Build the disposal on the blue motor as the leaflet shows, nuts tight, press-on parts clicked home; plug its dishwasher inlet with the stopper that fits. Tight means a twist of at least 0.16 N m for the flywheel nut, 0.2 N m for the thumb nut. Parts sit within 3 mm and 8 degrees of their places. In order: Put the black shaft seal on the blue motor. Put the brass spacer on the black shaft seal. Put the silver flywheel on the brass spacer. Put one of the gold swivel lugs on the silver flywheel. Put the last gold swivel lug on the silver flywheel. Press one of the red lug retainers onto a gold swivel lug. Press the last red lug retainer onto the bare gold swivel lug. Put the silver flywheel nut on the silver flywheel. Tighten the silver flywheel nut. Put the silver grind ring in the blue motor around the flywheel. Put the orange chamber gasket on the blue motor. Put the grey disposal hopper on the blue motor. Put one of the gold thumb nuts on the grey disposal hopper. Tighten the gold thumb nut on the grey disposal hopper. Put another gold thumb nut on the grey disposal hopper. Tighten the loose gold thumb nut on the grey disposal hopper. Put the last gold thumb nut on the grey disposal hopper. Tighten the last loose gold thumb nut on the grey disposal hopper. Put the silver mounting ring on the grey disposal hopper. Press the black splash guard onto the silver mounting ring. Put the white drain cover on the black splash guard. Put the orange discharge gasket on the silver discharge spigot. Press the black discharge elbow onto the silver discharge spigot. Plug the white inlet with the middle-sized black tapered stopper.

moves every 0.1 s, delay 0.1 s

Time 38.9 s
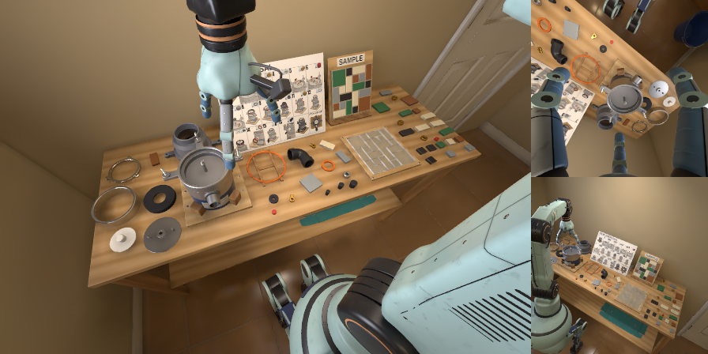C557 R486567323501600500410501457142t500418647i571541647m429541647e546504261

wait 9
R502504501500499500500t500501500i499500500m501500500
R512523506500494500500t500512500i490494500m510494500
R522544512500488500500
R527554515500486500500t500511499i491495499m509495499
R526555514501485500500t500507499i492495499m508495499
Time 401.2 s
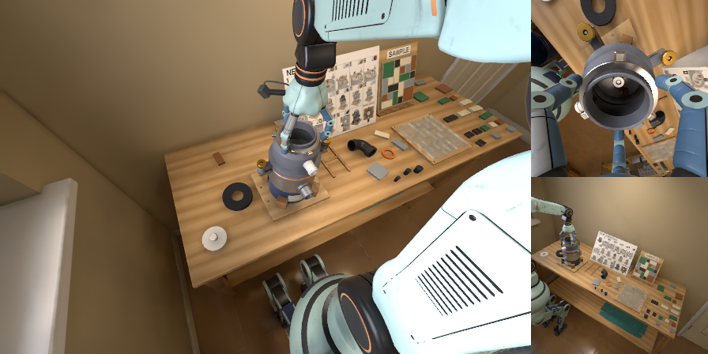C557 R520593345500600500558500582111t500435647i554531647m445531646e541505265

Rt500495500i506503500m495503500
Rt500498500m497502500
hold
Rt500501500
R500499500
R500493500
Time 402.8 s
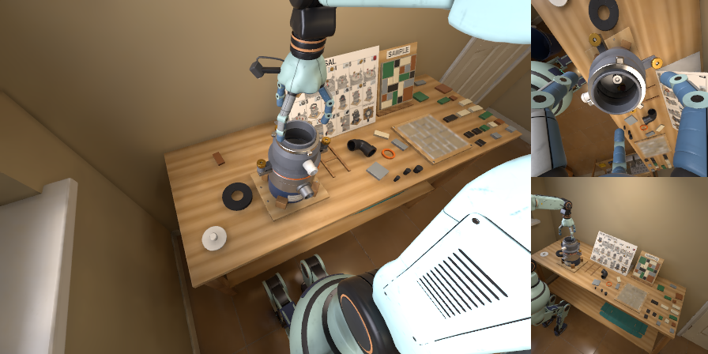C557 R514581348500600500548500588123t500430647i561535647m440535647e541505265

R444494509500472501500t500506501i493496501m507496501
R451505500500472501500t500499500i502501500m497501500
R459520494500472501500
R469536491500472501500i503502499
R477548490500473501500i502501499
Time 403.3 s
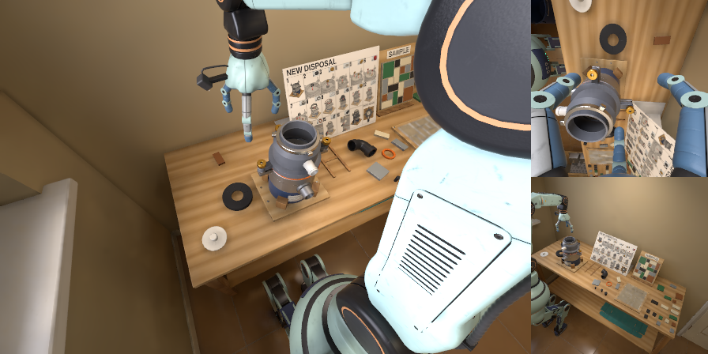C557 R488585349501600500498501600119t500432647i558534647m442533647e535508277

R482553488500473501500
R483553486501473501500
R484554484501473501500
R487554483500473501500
R489553483500473501500
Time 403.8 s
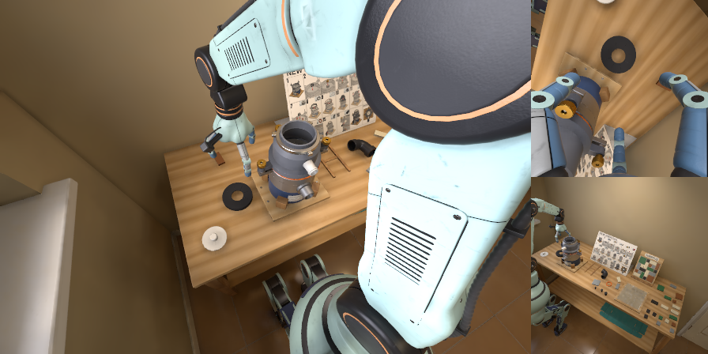C557 R478616341500600500445500583121t500432647i559534647m441534647e527512284

R489554482500473501500
R491551485500478501500
R494546489500483500500
R497528493501490500500
hold
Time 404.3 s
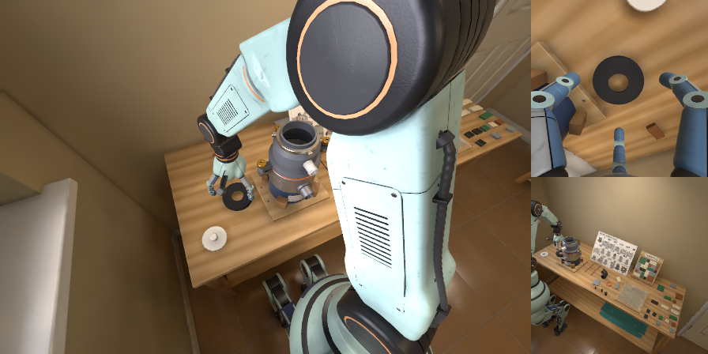C557 R474640334501600499419501558121t500432647i559534647m441534647e519517290

hold
hold
R501511501
R502522501
R502526501
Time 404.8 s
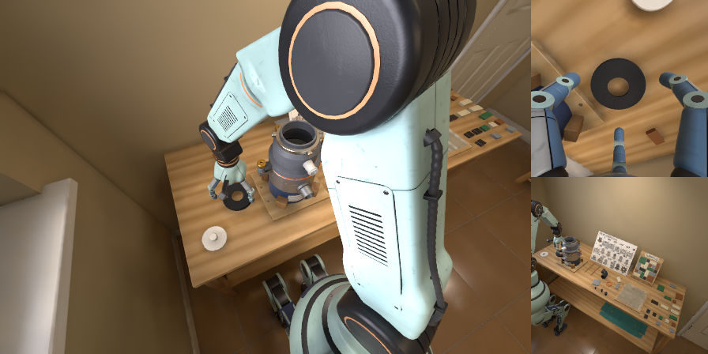C557 R474644334500600500418500557121t500432647i559534647m441534647e518518292

R502525501
R501519501
R500513500
R500507500
hold
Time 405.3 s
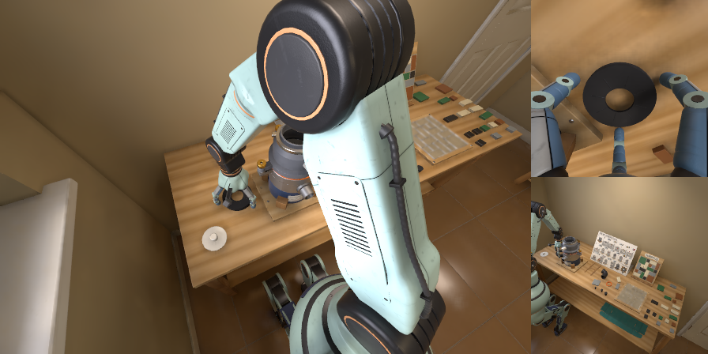C557 R475654334500600500418500557121t500432647i559534647m441534647e513523297

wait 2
Rt500506500i495497500m503499500
hold
Rm503499500
Ri495497500m503498500
Ri495497500m503498500
Rt500496500m503498500
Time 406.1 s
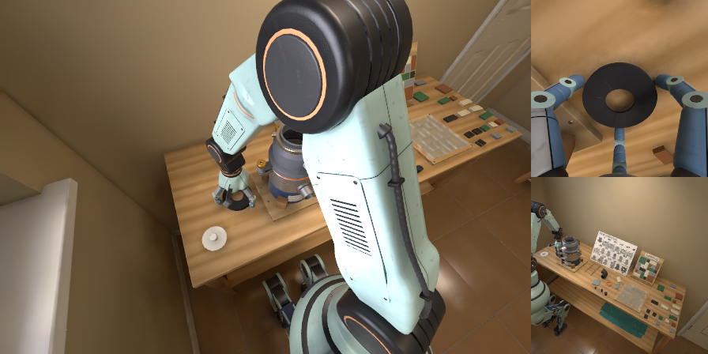C557 R475654334500600500418500557111t500438647i554531646m444532647e513523297

Ri500500501m504498500
Ri501501500
Rm504498500
Rm504498500
hold
Rt500505500i497498500m502499500
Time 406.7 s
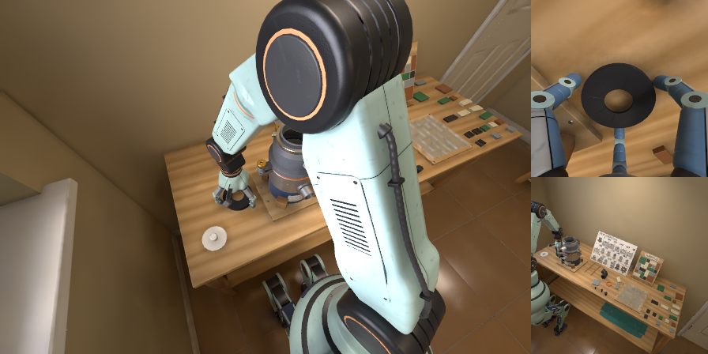C557 R475654334500600500418500557108t500434647i553530647m449529647e513523297

Rt500510500i492495500m506497500
Rt500511500i490494500m508495500
Rt500509500i490494500m509495500
Ri490494500
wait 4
R500493500
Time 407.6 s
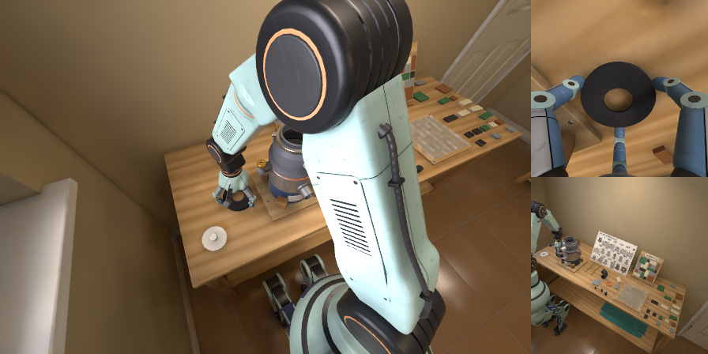C557 R475654334500600500418500557101t500439647i550530646m452528647e513523297

R500485500499501500500
R500471500499502500500
R500459500500503500500
R500448500500504500500
R500444500500505500500
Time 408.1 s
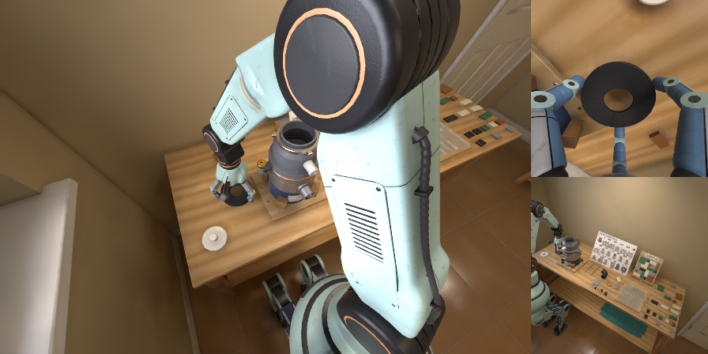C557 R475643334499600500420500560101t500439647i550530646m452528647e518518292

R500441500500505500500
R500442500499505500500
R499441500499505499500
R499441501499505499500
R500441501500505500500
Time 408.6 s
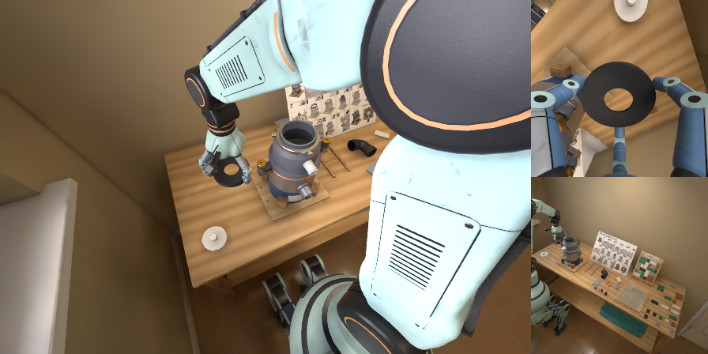C557 R475612334499600500426500567101t500439647i550530646m452528647e529510279

R502445503500505500500
R509459515499505500500
R518475528499505499500i491493500
R531486536500505499500
R541490534500505500500
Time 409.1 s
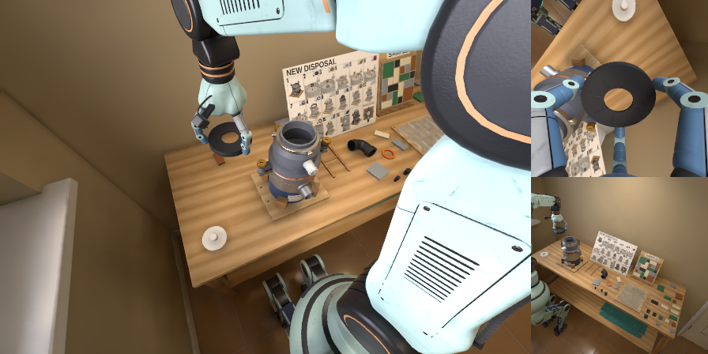C557 R479587340500600499432500574101t500439647i550530646m452528647e534508276

R551490523500505500500
R555490510501505499500
R557490498501506499500
R554492489501505499500
R546499486500504499500
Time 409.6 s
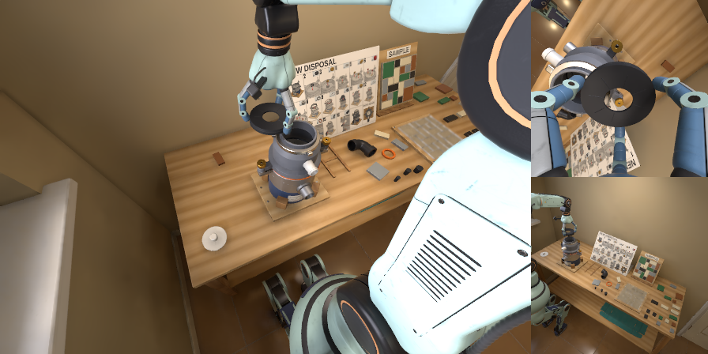C557 R505581350499600499440500580100t500439647i550529646m452528647e539506271

R534507487500503499500
R519507492
hold
hold
R500501500
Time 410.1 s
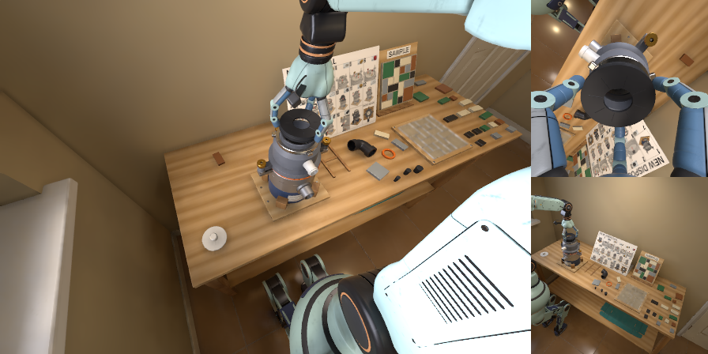C557 R520582345499600500444500583100t500439647i550529646m452528647e542504263

hold
R500502500500501499500
R499504501
R499505501
R500505501
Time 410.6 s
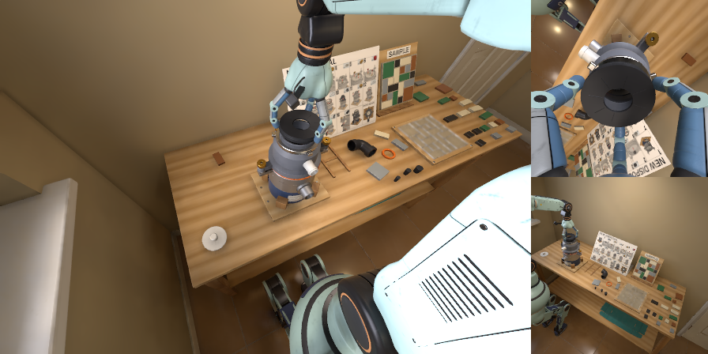C557 R520583345500600500444500583100t500439647i550529646m452528647e542504263

R500505501
R499505501
R499505501
R500505500
R500505500
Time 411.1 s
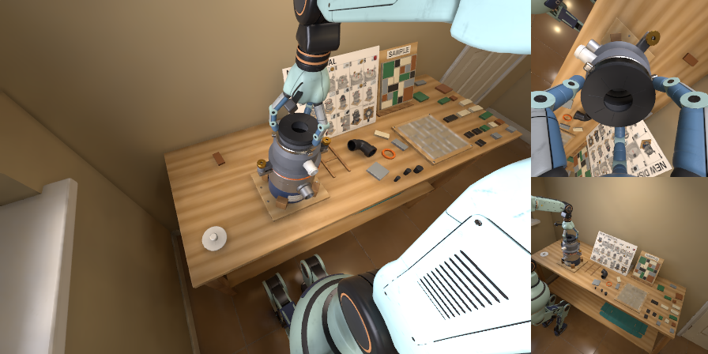C557 R520586346500600500444500583100t500439647i550529646m452528647e541505264

R500505500
R500505500i492492500
R500505500
R500505500
R500505500
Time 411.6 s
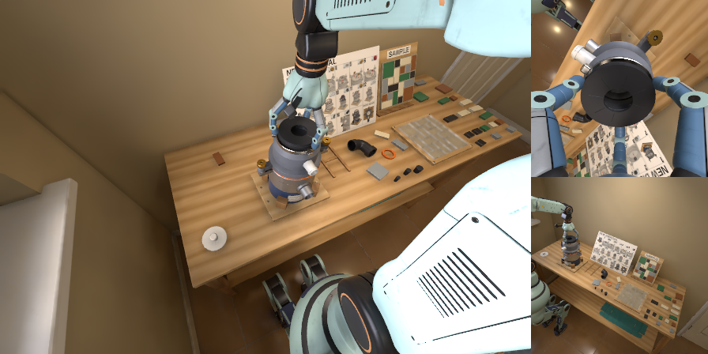C557 R520589346500600500444500583101t500439647i550529646m452528647e541505265

hold
hold
hold
R500500500
hold
hold
